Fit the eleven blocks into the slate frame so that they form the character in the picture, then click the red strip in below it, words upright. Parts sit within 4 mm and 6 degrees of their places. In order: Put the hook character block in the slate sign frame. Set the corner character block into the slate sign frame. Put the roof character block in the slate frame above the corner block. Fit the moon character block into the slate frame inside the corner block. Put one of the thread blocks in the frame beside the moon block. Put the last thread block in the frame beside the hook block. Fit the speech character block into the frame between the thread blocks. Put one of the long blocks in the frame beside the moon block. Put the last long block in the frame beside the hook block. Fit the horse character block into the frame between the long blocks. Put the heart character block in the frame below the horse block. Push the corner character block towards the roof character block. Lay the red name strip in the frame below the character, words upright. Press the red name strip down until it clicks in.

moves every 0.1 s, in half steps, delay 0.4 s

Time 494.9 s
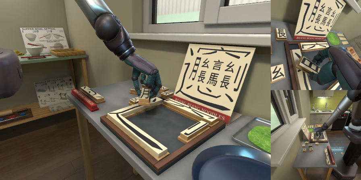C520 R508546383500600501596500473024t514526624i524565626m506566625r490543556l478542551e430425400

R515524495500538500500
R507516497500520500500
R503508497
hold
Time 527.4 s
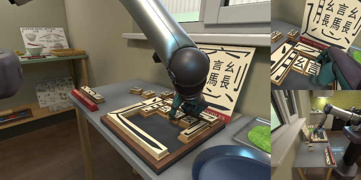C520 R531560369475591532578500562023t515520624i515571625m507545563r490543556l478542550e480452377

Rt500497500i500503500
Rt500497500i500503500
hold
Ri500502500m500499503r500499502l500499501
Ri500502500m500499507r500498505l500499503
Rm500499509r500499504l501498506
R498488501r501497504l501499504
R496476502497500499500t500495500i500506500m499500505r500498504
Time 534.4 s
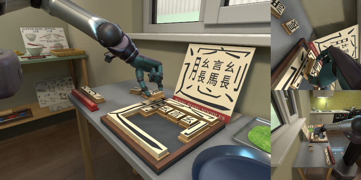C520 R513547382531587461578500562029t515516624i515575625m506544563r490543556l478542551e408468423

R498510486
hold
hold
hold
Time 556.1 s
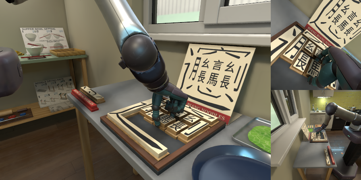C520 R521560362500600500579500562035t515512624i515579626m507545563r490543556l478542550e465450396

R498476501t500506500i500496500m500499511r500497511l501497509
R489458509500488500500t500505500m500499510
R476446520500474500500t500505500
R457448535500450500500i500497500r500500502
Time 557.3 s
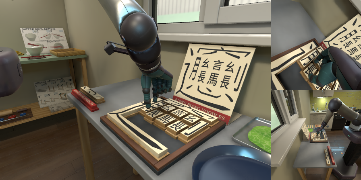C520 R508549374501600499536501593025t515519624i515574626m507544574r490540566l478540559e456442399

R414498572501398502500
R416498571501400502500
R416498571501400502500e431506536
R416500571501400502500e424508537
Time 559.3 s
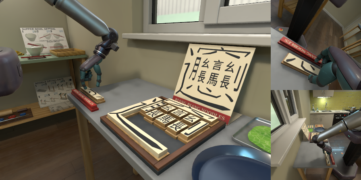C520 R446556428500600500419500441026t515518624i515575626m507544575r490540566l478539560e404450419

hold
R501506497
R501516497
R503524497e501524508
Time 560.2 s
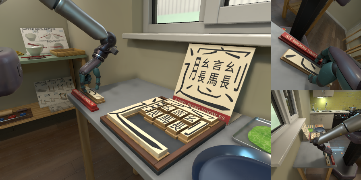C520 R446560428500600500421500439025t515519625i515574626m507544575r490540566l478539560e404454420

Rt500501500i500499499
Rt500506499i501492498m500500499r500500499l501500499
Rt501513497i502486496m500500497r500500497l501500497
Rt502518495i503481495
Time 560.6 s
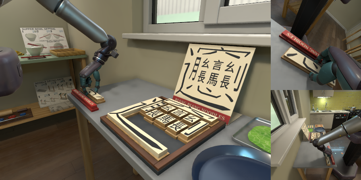C520 R446562428500600500421500439016t515525625i515568626m507544575r490540566l478539560e404455420

Rm500500497r500500497
Ri503481495m500500497r500500497l500500498
R499498498m500500497l501500498
Ri502481494m500500497r500500497l501501498
R499496498t501518495m500500497r500500497l500501498
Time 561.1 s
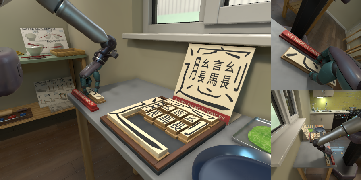C520 R446562428500600500421500439014t515526624i516567626m507544572r490540563l479539557e404455420

R499488498
R501474497t501518495m500500497r500501497l500500498
R508454490500510500500
R516438477500522500500i503482495m500500497l500501498
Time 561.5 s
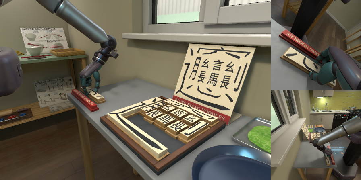C520 R446562428500600500421500439014t515526625i515566626m507544568r490540560l479540554e404455420

R532430459500546500500
R546434442500566500500m500501498r499501499
R559446427501584502500
R566460419501594502500
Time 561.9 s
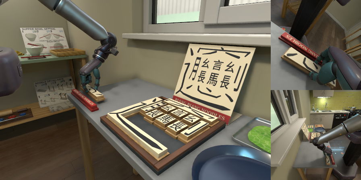C520 R447557427500600500418500442014t515526625i515566626m507544565r490541557l479541552e404451419

R569476416500600500500i503482494r500502499e582476482
R570486413500602500500e584486482
R569494411500602500500e586492481
R571496410500600500500e589494477
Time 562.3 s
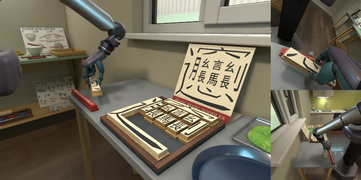C520 R455548417500600500402500480015t515526625i515567626m507545563r490541556l478541551e413443416

R572498412500600500500e591492472
R572498412500602500500e587494469
R572498412500602500500e585494465
R571498410499602498500e580498464
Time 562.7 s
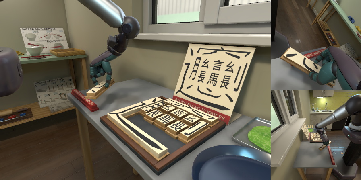C520 R467546404500600500406500535015t515526625i516566626m507545563r490543556l478541551e427441412

R569498411499602498500e574500464
R569498411499602498500
R571498410502602499500
R572498412502602499500
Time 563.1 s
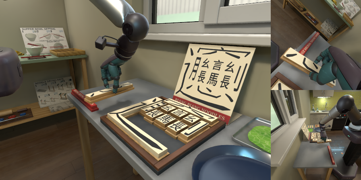C520 R478546390499600500440500580015t515526625i516566626m507545563r490543556l478541551e441440407

R571498410500602500500e553498463
R570498413499600498500e542500468
R569502411499600498500e537504474
R568508414499600498500e533506476
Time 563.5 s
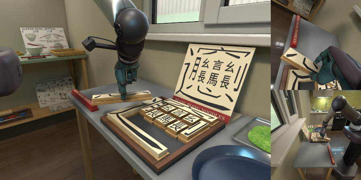C520 R490546376500600500492500600015t515526625i516566626m507545563r490543556l478541551e452440401

R564518418499594498500e531514481
R556528430500582500500e529520487
R540532449500560500500
R524530467499538498500
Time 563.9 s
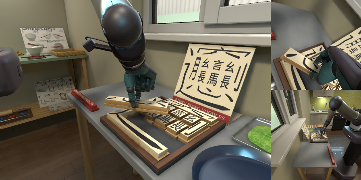C520 R501547363500600500546500589015t515526625i516566626m507545563r490543556l478541551e459440396

R511520482499520498500
hold
hold
hold
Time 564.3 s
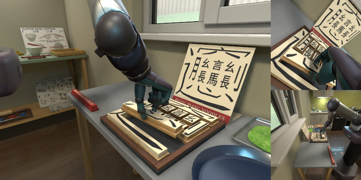C520 R508551353499600501576500565015t515526625i516566626m507545563r490543556l478541551e464443393

hold
R498506501497502499500
R499512503494504496500
R499522503
R499526503496504495500
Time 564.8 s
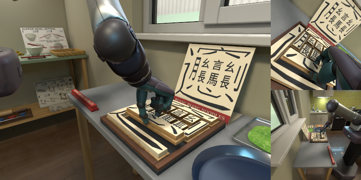C520 R509553352500600500579500562015t515526625i516566626m507545563r490543556l478541551e464444393

R497524503496502495500t503518495i502483495
R497520503
R497514503500500500500
R499508503503500503500
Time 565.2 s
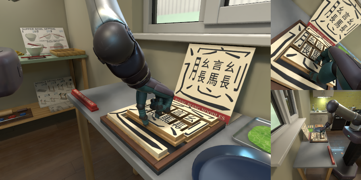C520 R509555353501600498580500560015t515526625i516566626m507545563r490543556l478541551e464446395

R501506502506500504500
R504506500506500504500
R504504500
R504502500503500503500
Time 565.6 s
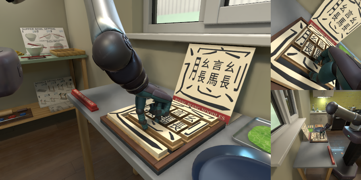C520 R509558353503600497580500560015t516526625i515566626m507545563r490543556l478541551e464449396

R504500500
hold
Rt500518495
hold
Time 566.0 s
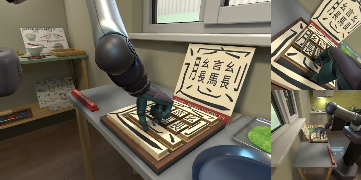C520 R509559354501600499580500560015t516526625i515566626m507545563r490543556l478541551e466449395

hold
Rt500515496i502486496
Rt500506499i501495499
Rt500499500i500501500
Rt500497500i500503500
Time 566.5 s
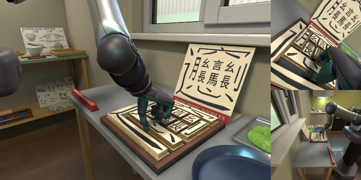C520 R510559354500600500580500560015t516525625i515566626m507545563r490543556l478541551e466449394

Rt500496500i500505500
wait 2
Ri500502500
hold
R497490499
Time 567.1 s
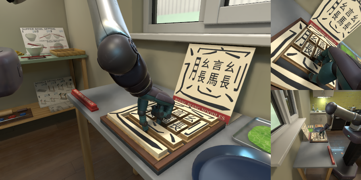C520 R510559354500600500580500560021t516521625i515571626m507545563r490543556l478541551e466449394

R494478496e489486505
R474466487m500499502r500499502l500499502e486478502
R450462477m500499506r500498504e485474500
R416472459500498500500t499501500r500499503l501498505e497482493
R391484449m499500506r500499506l501499503e511496486
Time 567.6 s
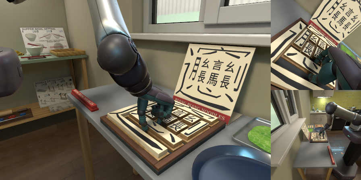C520 R510558354500600500580500560023t516521625i515572626m507545563r490543556l478541551e465448394

R385500445m499500506e529514478
R396510451500498500500r500500504l500500502e539528475
R425524466m500500502r500500502e539538480
R459532482i500499500m500500501r500500502l500500502
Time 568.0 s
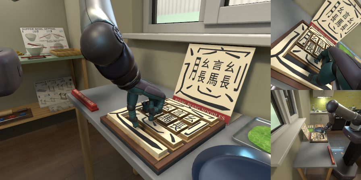C520 R499554349500600500580500560022t515521625i515572626m507544569r490541560l479539555e464445394

R491528500m500500501l500500502
R511520510
R522510519r500499501
R528504522l501500501
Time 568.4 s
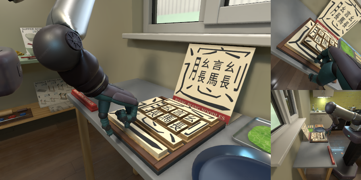C520 R485556343500600500579500561022t515521625i515573626m506544573r490541564l478539557e470450391

R530502523i499506501
R528502522i499508501
R521500517i499508501
R514500511i499509501
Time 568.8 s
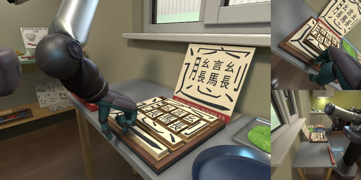C520 R488559345500600500579500561019t515521625i516566625m506543574r490540566l478539559e470451391

R510500507
Ri499508500
hold
Ri499509500
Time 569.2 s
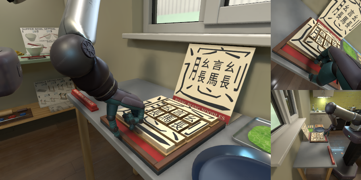C520 R491559348500600500579500561020t515521625i515570625m506544574r490540566l479539559e468449393

hold
Ri498510501
Ri498511501
R503490501e494498505
R501480502t500502499i499508501
R492462512i499505501
R481448526t500501500
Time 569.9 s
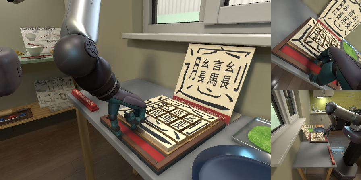C520 R492559348500600500579500561020t515521625i515570625m506544574r490540566l479539559e467449393

R458448552i500501500
R437456575i501496500e388434540
R422472595e367442550
R412486606500498500500e352450552
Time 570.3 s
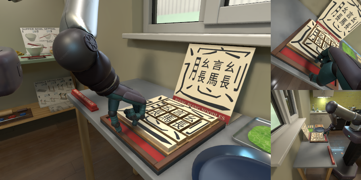C520 R491554350500600500579500561021t515523624i514575626m506544574r490540566l479539559e463444394

R408494612i500498500e341454542
R406498613e332454531
R406498613e325454512
R405498614e323456493
